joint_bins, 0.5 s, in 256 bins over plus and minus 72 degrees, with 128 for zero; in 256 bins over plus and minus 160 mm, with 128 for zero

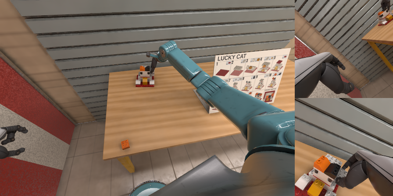R joints 66 30 -32 64 33 -66 45, 727 -322 89, 13 26 -96, 90 -44 1, 15, tips 15 25 124, 15 67 125, 6 44 63. L joints 4 49 8 132 41 -60 18, 495 321 113, 33 -7 -94, -92 19 -34, 32, tips 16 -15 124, 15 -79 126, 6 -44 74. Torso joints 219. Base. Head -25 49. Camera 177 -33 509, 59 -28 -76, -42 -91 0

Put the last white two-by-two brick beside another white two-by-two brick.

126 128 128 127 127 131 128 0 130 140 124 130 116 123 128 129 128 129 128 128 128 128 128 128 85 128 128 128 128 128 128 128 128 128 128 128 128 128 128 128
